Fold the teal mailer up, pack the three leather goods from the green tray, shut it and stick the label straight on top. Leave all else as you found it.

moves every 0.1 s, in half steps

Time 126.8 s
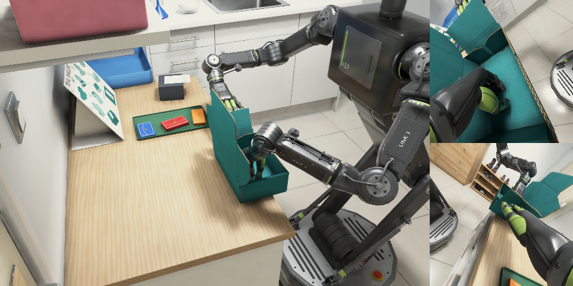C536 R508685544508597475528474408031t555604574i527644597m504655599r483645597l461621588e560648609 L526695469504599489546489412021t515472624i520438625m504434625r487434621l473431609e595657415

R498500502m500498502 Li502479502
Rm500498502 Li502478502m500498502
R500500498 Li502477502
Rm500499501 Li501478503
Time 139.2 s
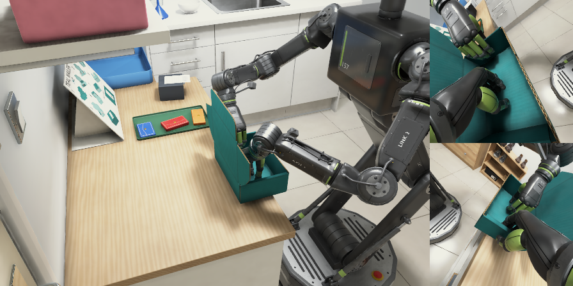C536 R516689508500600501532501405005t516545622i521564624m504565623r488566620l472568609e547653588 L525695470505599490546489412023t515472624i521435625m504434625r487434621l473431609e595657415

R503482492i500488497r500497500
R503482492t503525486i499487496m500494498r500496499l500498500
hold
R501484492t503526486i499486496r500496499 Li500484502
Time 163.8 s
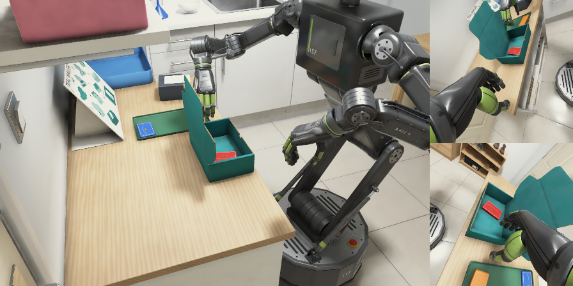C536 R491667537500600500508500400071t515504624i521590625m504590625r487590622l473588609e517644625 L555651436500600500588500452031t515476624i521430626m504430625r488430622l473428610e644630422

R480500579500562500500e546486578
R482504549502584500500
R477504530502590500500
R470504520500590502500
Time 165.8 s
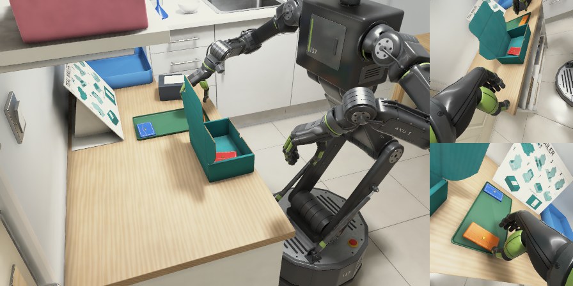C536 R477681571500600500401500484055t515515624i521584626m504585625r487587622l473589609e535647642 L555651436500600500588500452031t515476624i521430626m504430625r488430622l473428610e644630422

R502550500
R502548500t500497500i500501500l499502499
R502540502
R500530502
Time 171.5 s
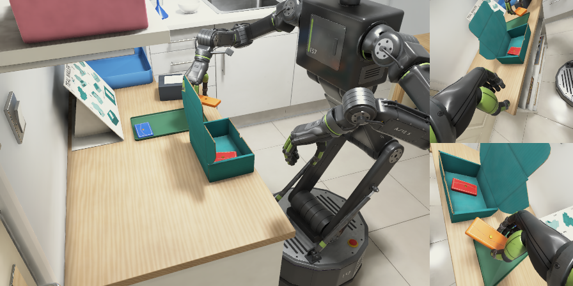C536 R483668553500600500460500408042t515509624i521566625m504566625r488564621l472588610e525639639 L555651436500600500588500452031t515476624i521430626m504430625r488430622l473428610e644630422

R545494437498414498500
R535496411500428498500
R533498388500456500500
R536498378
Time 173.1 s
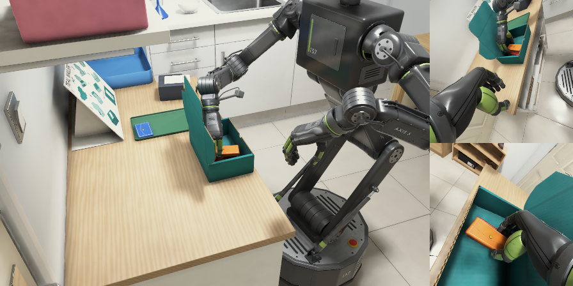C536 R497688495500600500507500400042t515509624i521566625m504566625r488564621l472588610e516654589 L555651436500600500588500452031t515476624i521430626m504430625r488430622l473428610e644630422

R502514502
hold
R500504504
hold
R500498502500500500500t499529495i500484495m501495498r500498500
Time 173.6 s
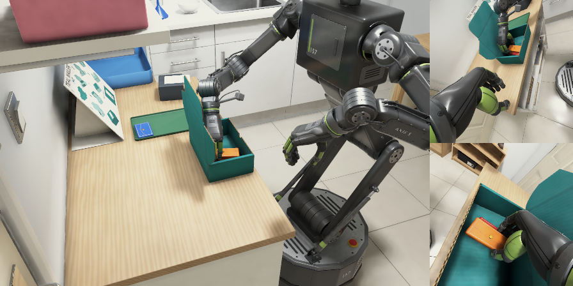C536 R497689495500600499507499400041t515509624i521565625m504566625r488564621l472588610e516655589 L555651436500600500588500452031t515476624i521430626m504430625r488430622l473428610e644630422

hold
hold
hold
R502498502500500500500
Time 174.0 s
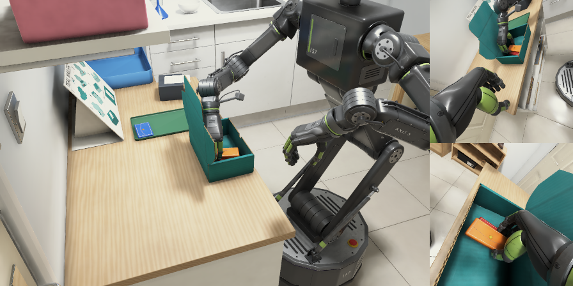C536 R497689495499600499507499400042t514509624i522565625m505566625r488565622l472588610e516655589 L555651436500600500588500452031t515476624i521430626m504430625r488430622l473428610e644630422

hold
Rt501528496
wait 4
Rt502528496
hold
Rt501516499i499491498m500497500r500498499
R500504504t500501500i500499500m500499500r500499500l500501500
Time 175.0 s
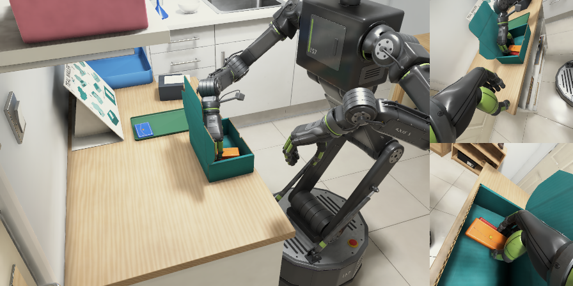C536 R497689495499600499507499400042t514509624i522566626m505567626r488565622l472588610e516655589 L555651436500600500588500452031t515476624i521430626m504430625r488430622l473428610e644630422

R500506506502500498500t500498500i500502500m500502500r500502500l500502499
Rt500497500i500504500m500504500r500505500l500504499
Rt500494500i500514500m500514500r500509500l500506498
Rt501484499i500526499m500520500r500525500l499514494
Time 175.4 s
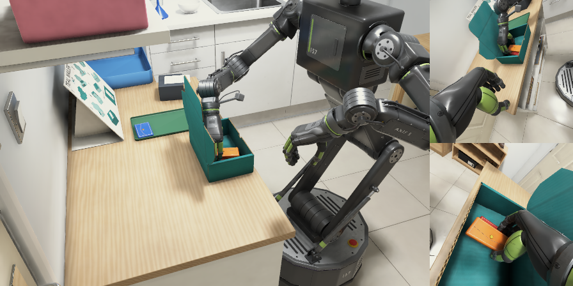C536 R497690495500600500507500400050t514505624i522570626m505570626r488569622l473591609e516655589 L555651436500600500588500452031t515476624i521430626m504430625r488430622l473428610e644630422

Rt501491500i499525499m500517500r500521500l500513493
Rt501500500m499516499r500514499l500511494
Rt500507500i499502500m499507499l499509494
Rt500506500i500497500m500502499l499508495
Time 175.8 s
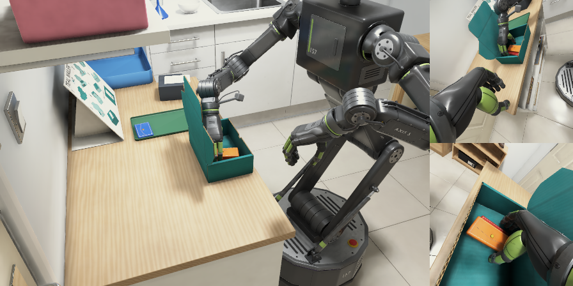C536 R497690495500600500507500400081t515499624i521596625m504594625r487592621l473606601e516655589 L555651436500600500588500452031t515476624i521430626m504430625r488430622l473428610e644630422

Rt500503500m500499500l499505496
Ri500498500l499503498
hold
Rm500499500l498500500
R502488502l498500500
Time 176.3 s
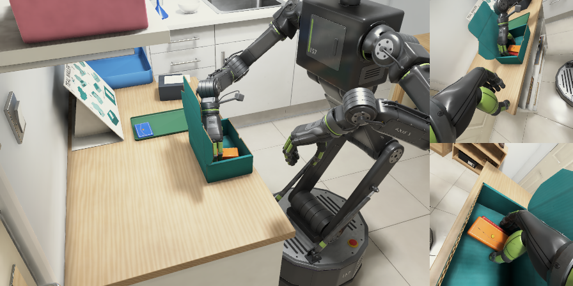C536 R497690495500600500507500400076t515501624i521592625m504592625r487592621l472609599e516655589 L555651436500600500588500452031t515476624i521430626m504430625r488430622l473428610e644630422

R502470502l499498501
R506448504l499499501
R513426509l500498501
R513418533l501497502
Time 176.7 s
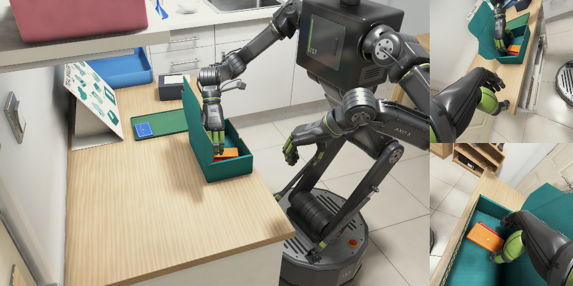C536 R499677497500600500507500400076t515501624i521592625m504592625r487592621l471607601e514652590 L555651436500600500588500452031t515476624i521430626m504430625r488430622l473428610e644630422

R500428572500496500500l501496503
R485448609500494498500l500496503
R475468630500494498500l500494503
R469482638500494498500l501492504
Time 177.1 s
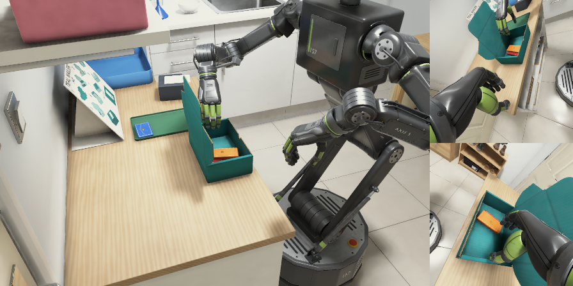C536 R495668521500600500511500401076t515501624i521592625m504592625r487592621l472600604e512647607 L555651436500600500588500452031t515476624i521430626m504430625r488430622l473428610e644630422

R463492639l500494503
R457496637l500496502
R449498634500500500500l500497501
R429500615500510500500
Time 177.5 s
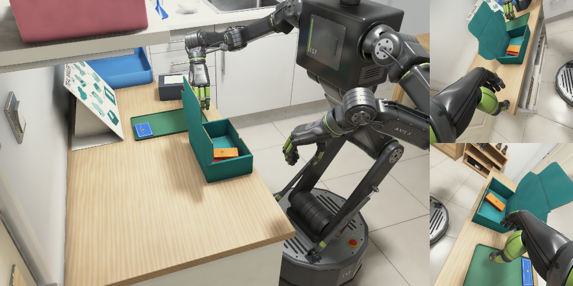C536 R486667547500600500512500401076t515501624i521592625m504592625r487592621l472595607e518640631 L555651436500600500588500452031t515476624i521430626m504430625r488430622l473428610e644630422

R401500582500528500500
R383502535500550500500l500499501
R375502482502570500500
R378504448502584500500
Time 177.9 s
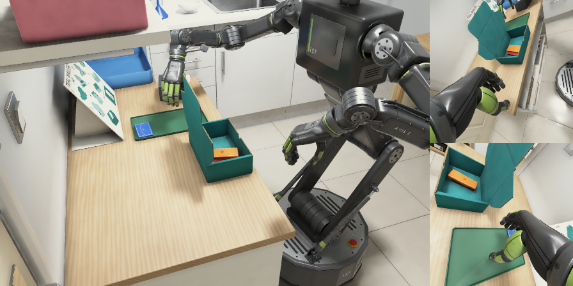C536 R458668554501600500469500405076t515501624i521592625m504592625r487592621l472593608e516638630 L555651436500600500588500452031t515476624i521430626m504430625r488430622l473428610e644630422

R379506438502590502500l500501500
R384512448502592504500
R395520461502592504500
R414526475502580504500
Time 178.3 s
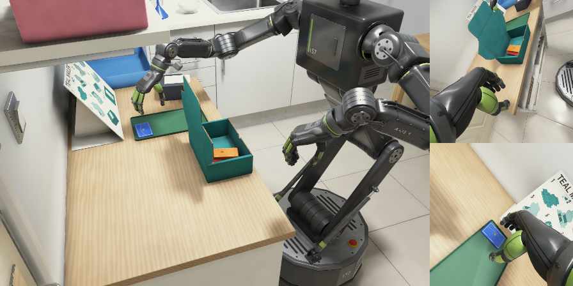C536 R434672544502600500416502446076t515501624i521592625m504592625r487592621l472593608e508639610 L555651436500600500588500452031t515476624i521430626m504430625r488430622l473428610e644630422

R441524483500556504500
R469516489500534504500
R488506495
hold
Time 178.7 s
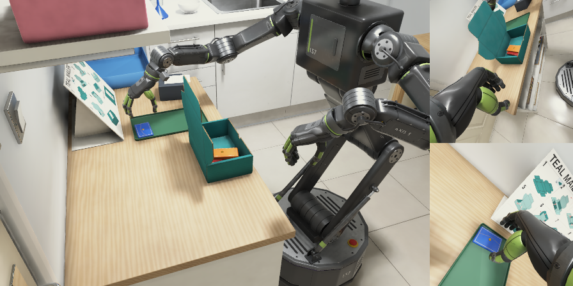C536 R427675542501600500406501465076t515501624i521592625m504592625r487592621l472593608e506639601 L555651436500600500588500452031t515476624i521430626m504430625r488430622l473428610e644630422

R502498500500502502500
R502498500
hold
R500506502t500503500i500498500m500499500r500496500l500497501
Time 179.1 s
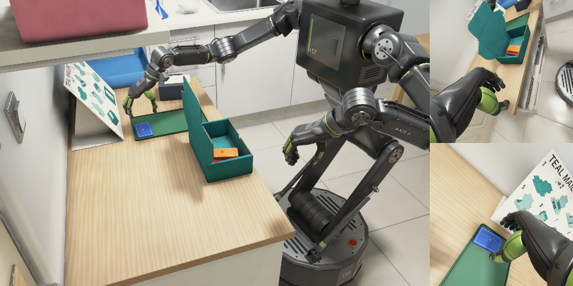C536 R427675542500600500406500466076t515501624i521592625m504592625r487592621l472593608e506640601 L555651436500600500588500452031t515476624i521430626m504430625r488430622l473428610e644630422

R496524502500498500500t500511500i500494500m500497500
R496542502t500503500i500497500m500499500
R496550502t501512500i500492500m500495500
R496550502t500498500i500500501m500498500
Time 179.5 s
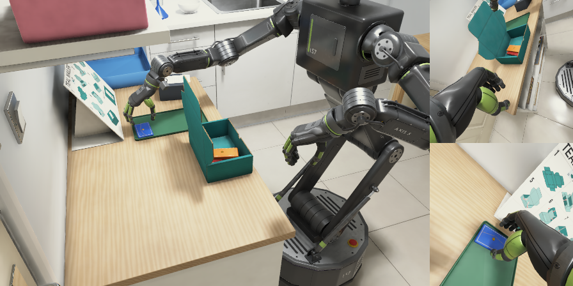C536 R425685542500600500406500465060t515512625i521585625m504588625r487589621l473588610e507642599 L555651436500600500588500452031t515476624i521430626m504430625r488430622l473428610e644630422

R500544500i500501500
R502536502
R502528502
R504520502
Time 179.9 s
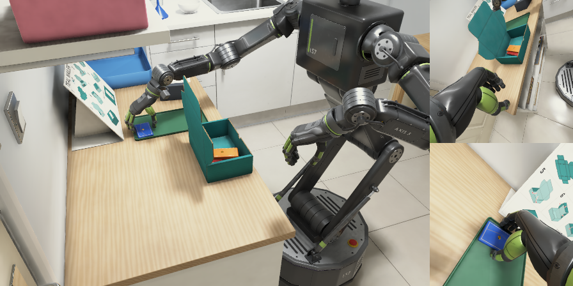C536 R425692542500600500406500465066t515507624i521587625m504588625r487589621l473588610e509644597 L555651436500600500588500452031t515476624i521430626m504430625r488430622l473428610e644630422

R508510505
R511510507
R513510507m500499501
R513510507
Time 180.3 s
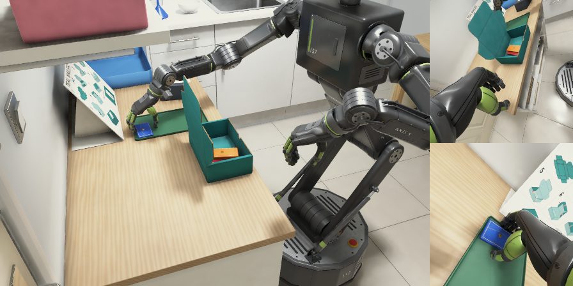C536 R427693542498600499406498465068t515507624i520591625m504588625r487589621l473588610e510645599 L555651436500600500588500452031t515476624i521430626m504430625r488430622l473428610e644630422

Ri501496501m500499500
Ri501494501
Ri501493501
Ri501492501
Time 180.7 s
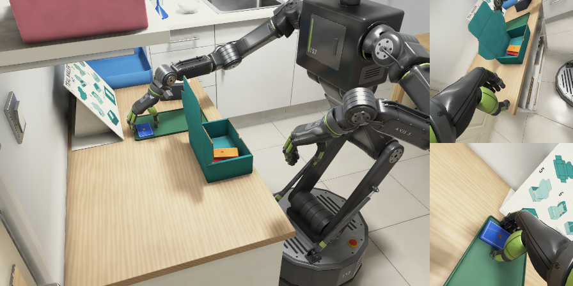C536 R427693542498600499406498465068t515506624i521592625m504588625r487589621l473588609e510646600 L555651436500600500588500452031t515476624i521430626m504430625r488430622l473428610e644630422

Rt500505500m500495500r500494500l499498500
Ri500494500l499498500
Ri500496500m500501500r500495500l500499499
Rt500504500i500496500m500503500r500495500
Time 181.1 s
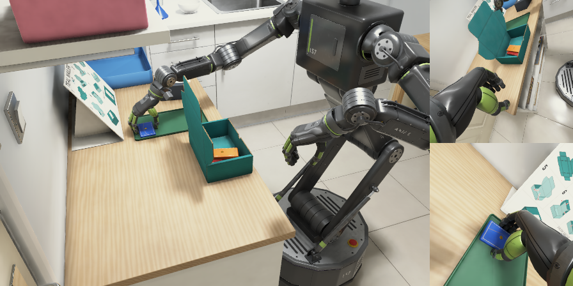C536 R428694543500600500406500465060t515511624i521585625m504585625r487583621l474583611e510646600 L555651436500600500588500452031t515476624i521430626m504430625r488430622l473428610e644630422

Rt500504500i500495500r500495500l499503498
Rt500499500i499500500m500499500r500500501l499505498
Rt500509500i500497500m500497500r500499500l499507498
Rt501520497i500492499m500494499r500498500
